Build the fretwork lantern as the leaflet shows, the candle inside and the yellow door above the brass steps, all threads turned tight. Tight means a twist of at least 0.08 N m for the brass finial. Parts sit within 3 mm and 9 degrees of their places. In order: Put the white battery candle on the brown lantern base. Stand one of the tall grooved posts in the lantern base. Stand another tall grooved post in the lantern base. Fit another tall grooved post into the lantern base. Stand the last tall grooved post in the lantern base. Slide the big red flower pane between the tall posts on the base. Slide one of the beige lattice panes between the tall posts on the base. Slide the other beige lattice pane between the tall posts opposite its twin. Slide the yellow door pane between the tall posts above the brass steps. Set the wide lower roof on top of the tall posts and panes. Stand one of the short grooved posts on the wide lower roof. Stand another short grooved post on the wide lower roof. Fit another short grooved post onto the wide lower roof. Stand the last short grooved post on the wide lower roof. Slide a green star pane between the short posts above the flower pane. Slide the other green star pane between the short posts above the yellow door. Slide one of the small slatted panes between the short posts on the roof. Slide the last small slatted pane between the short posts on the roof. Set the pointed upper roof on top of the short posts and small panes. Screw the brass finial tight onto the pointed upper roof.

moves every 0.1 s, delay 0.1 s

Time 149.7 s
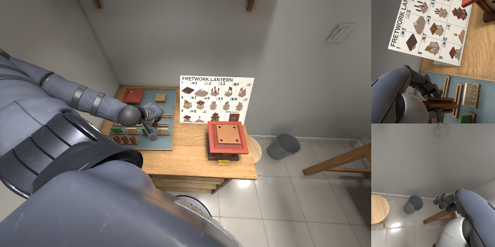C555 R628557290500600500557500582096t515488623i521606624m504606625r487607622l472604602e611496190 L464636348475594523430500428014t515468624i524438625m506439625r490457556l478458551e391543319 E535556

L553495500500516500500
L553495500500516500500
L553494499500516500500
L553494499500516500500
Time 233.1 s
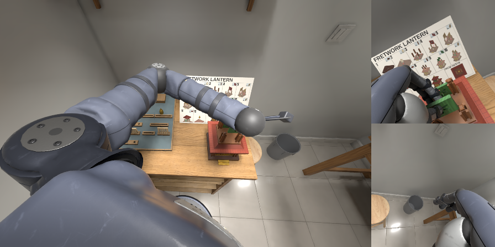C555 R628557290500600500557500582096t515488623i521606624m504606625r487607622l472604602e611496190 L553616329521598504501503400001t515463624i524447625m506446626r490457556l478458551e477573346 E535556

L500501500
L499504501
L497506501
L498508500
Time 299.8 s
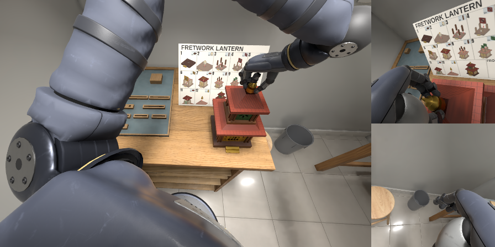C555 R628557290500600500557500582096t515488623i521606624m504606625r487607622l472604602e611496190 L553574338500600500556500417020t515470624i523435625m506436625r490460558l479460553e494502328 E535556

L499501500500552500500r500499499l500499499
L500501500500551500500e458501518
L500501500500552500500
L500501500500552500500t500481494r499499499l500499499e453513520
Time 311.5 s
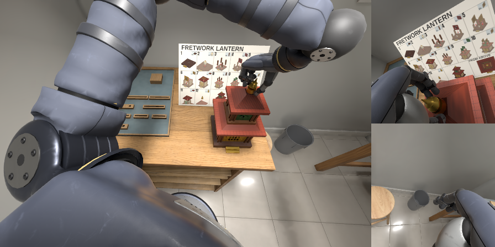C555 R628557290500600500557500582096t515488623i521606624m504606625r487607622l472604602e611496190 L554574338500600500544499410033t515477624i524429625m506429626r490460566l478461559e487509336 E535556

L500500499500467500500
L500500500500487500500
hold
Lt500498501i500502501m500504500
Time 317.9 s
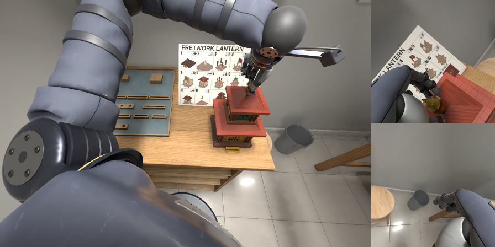C555 R628557290500600500557500582096t515488623i521606624m504606625r487607622l472604602e611496190 L554574338500600499468499405033t515477625i524429626m506429625r490460566l478461559e468517346 E535556

L499500500500447501500e546485478
L499501499500447501500e543486476
L500500499500447501500e540487474
L500500499500449500500e534491477
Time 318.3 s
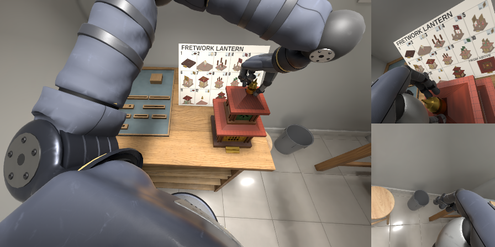C555 R628557290500600500557500582096t515488623i521606624m504606625r487607622l472604602e611496190 L553575338500600500544500410033t515477625i524429626m506429625r490460566l478461559e487510337 E535556

L500499500500467500500
L500499500500488500500
hold
Lt500495500i500506500m500503500
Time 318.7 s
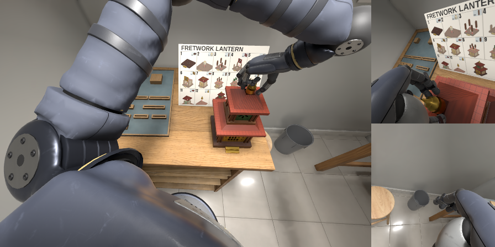C555 R628558290500600500557500582096t515488623i521606624m504606625r487607622l472604602e611496190 L553575338500600500576500434033t515477625i524429626m506429625r490460566l478461559e496508331 E535556

Lt500494500i500507500m500505500
L500500500500500500500t500494499i500508499
Lt500499499m501505500
Li499502500m501505500
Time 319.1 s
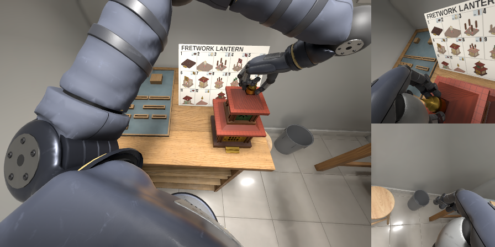C555 R628558290500600500557500582096t515488623i521606624m504606625r487607622l472604602e611496190 L553575338500600500575500434023t515473625i524436626m506434625r490460566l478461559e496508331 E535556

Lt501497499i499502499m500501499
Lt501488498i499505499m499502499r500500498l501500498
Lt502483496i499507498m499504498r500500497
Lt501485496r500500497l501500497
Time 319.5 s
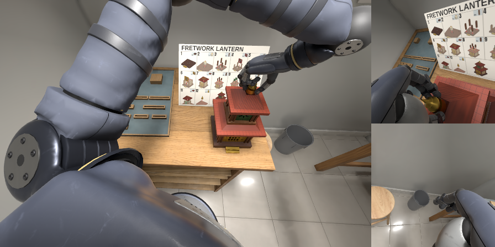C555 R628558290500600500557500582096t515488623i521606624m504606625r487607622l472604602e611496190 L553575338500600500575500434021t515472624i524437626m506436625r490460565l479461558e496508331 E535556

L500500500i499509497m500506498r500500497
Lr500500497l501500498
Lr500500497l500500498
L500501500500502500500i498508498m500505498r500500497l500500498
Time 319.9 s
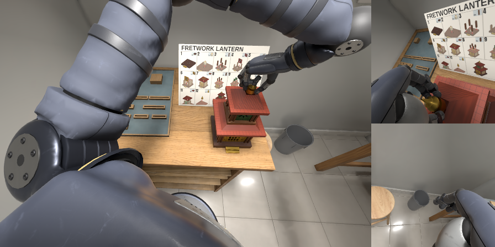C555 R628558290500600500557500582096t515488623i521606624m504606625r487607622l472604602e611496190 L554575338500600500575500434020t515472624i524437625m506436625r490460561l479461556e496508331 E535556

L500501500500519500500e490493501
L500501500499540500500r500499497l500499498
L499501500499551500500l500499498
L499500500500553500500t502485496i499509497l500499498e462494514
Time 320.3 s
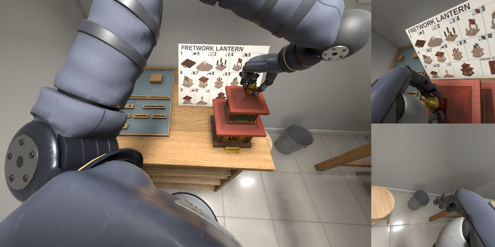C555 R628557290500600500557500582096t515488623i521606624m504606625r487607622l472604602e611496190 L554575338500600499545499411020t514471624i524437626m506436625r490459558l479460553e491506332 E535556

L500501500500552500500t502483496i499510497m500506498r500499499
L500501500500552500500t502481494i498511496m500507497r500499499l500499499
L500501500500552500500t502480494e452511518
L499501500500552500500m500508497r499499499
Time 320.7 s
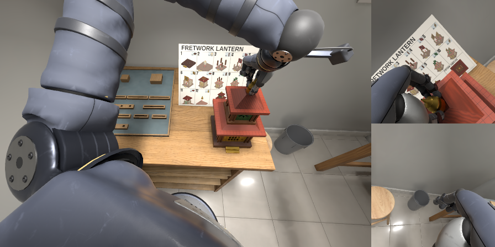C555 R628557290500600500557500582096t515488623i521606624m504606625r487607622l472604602e611496190 L554575338500600500470500405019t514471624i524437625m506436625r490458557l478459551e474506339 E535556

L499500500499552500500e455520515
L500501500499551500500
L500501500500547500500
L499501501500544500500
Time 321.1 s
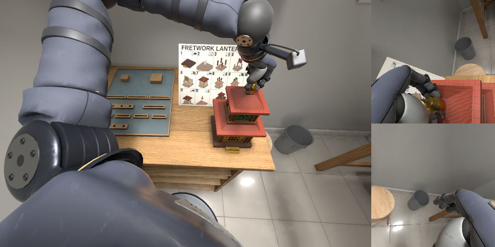C555 R628557290500600500557500582096t515488623i521606624m504606625r487607622l472604602e611496190 L554575338499600500412499452019t514471624i524437625m506436625r490458556l478458551e456514345 E535556

L500501501499542500500
L500501500499542500500e497536511
L500500500500542500500e507546512
L500501501500546500500e517546510
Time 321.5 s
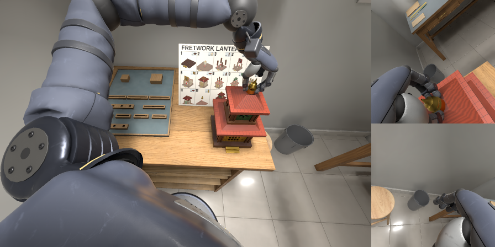C555 R628557290500600500557500582096t515488623i521606624m504606625r487607622l472604602e611496190 L554575338499600500401499512019t515471624i524437625m506436625r489458556l478458551e451526350 E535556

L500501500500549500500t502482495i498511497m500507498r500499499
L500500500500535500500
L500500500500515500500t502481494m500508497
L500501500
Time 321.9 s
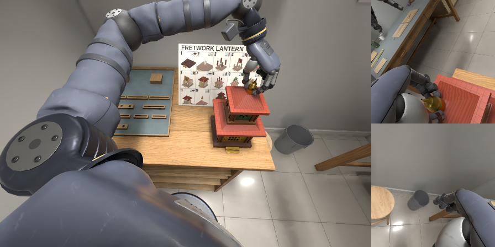C555 R628557290500600500557500582096t515488623i521606624m504606625r487607622l472604602e611496190 L553575338500600500422500563019t515471624i524437626m506436625r490457556l478458551e459540352 E535556

Lt501485496i499509497m500505498
Lt501487496m500504498
hold
Lt501492498i499505499m500503499
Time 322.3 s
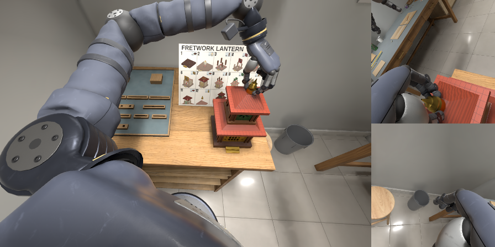C555 R628557290500600500557500582096t515488623i521606624m504606625r487607622l472604602e611496190 L554575338500600500423500564020t515472624i524437625m506436625r490457556l478458551e460541352 E535556

Lt500498500i500501500m500501500
Lt500501500i500499500m500499500
Lt500502500i500497500m500497500
Lt500503500i499496500m500496500
Lt500505500i500492500m500494500r500501501l500501501
Lt500504500i500494500r500501502l500500503
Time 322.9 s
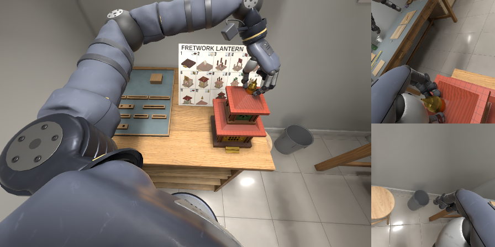C555 R628557290500600500557500582096t515488623i521606624m504606625r487607622l472604602e611496190 L554575338500600500423500564027t514475624i524433626m506432625r490457556l478458551e460540352 E535556

Lt501502500i500497500r500502506l500501503
Lr500501504l501502506
Lr501503504
Lr500502503l500500503
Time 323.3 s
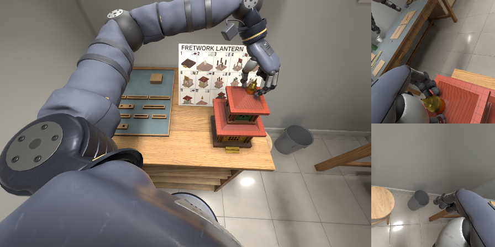C555 R628557290500600500557500582096t515488623i521606624m504606625r487607622l472604602e611496190 L554575338500600500423500564034t515478624i524428626m506429625r490459561l478461556e460541352 E535556

Lr500501503l501500502
L500499500
hold
L500499500500493500500r500499501l500500501
L500500500500473500500r500499501
